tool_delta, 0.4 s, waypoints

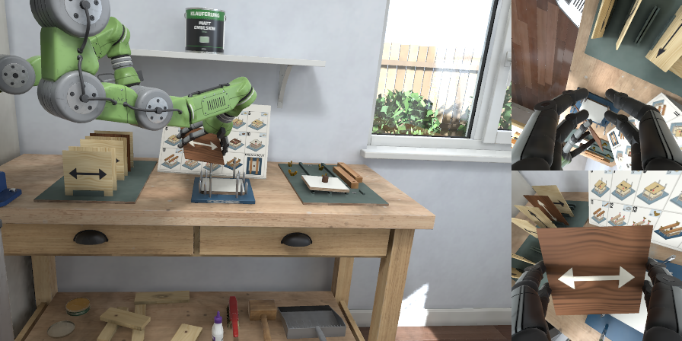R -158 281 1284, -48 73 49, 84 22 49, 126, tips 18 -77 144, 18 76 146, -18 76 145, -18 -77 144. L -354 195 1234, 28 96 -7, -42 19 89, 24, tips 18 20 147, 18 -20 147, -18 -20 147, -18 20 146. Base. Camera 1323, 2 27 96, 100 -6 0

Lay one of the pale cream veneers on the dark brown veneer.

R463562510468439529496t500506502i500486505m500487504r500515505 L610472529492500534501t500500499i500500500m500500500r500500500 B500501500
